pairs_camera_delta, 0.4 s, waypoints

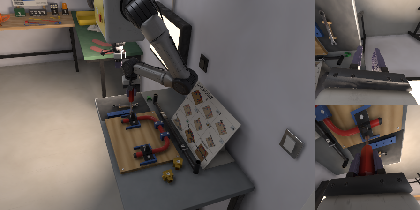R -151 -69 1438, -6 81 58, -98 7 -20, 29. L -263 -267 1693, -6 81 58, -9 -58 81, 28. Base. Camera 993, 6 -81 -58

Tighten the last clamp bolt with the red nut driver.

R: position x=+0 y=-2 z=-2 rotation rx=+0.2 ry=+0.0 rz=+0.0 grip=-29 | L: position x=+0 y=+0 z=+0 | base forward=+0 left=+0 turn_left=+0.0
